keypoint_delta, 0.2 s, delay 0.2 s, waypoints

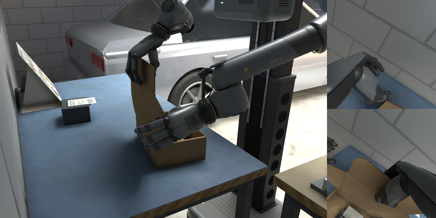R -63 246 847, 0 100 0, -94 0 -35, 17, tips 17 30 124, 25 62 125, 6 64 124, -14 60 121. L -41 316 650, -82 43 39, 43 0 90, 52, tips 17 -12 123, 27 -81 125, 6 -81 124, -16 -81 121. Base. Camera 1306, 0 38 93, 100 1 0

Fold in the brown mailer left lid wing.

R500500500488500495512500504t500506500i499491500m500494500r500491500 L507499503499503496501501505t500500500i500500500m500500500r500500500 B500500500
